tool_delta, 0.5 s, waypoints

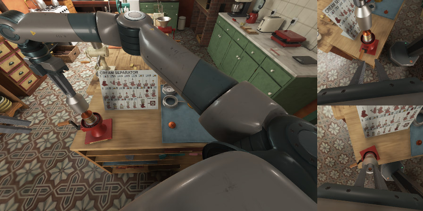R -404 384 392, 0 100 0, 95 0 -32, 25. L -578 470 262, 40 86 30, 60 0 -80, 36. Base. Head -32 50. Camera 1601, 0 77 63, 100 0 0

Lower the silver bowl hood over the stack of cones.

R500500590500500500490 L500500500 B500500500 E500500
